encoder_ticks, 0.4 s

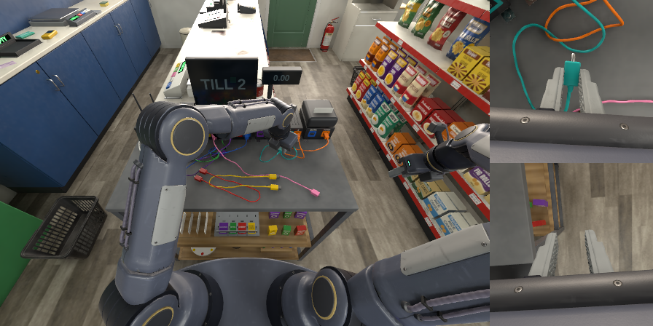R joints 10 6 -33 99 3 48 -47, 394 -493 1011, 34 0 -94, 0 -100 0, 31. L joints -35 55 3 70 -23 49 8, 545 -143 965, 26 -22 -94, -64 -77 0, 17. Torso joints 499. Base. Head 0 52. Camera 48 -2 1506, 62 0 -79, 0 -100 0
2157,2117,1674,3173,2083,2593,1518,31,1648,2670,2084,2847,1791,2607,2142,17,499,0,0,2048,2047,2636

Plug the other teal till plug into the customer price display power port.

2156,2117,1674,3172,2083,2593,1518,31,1591,2757,1931,2715,1815,2671,2480,0,499,0,0,2048,2046,2634
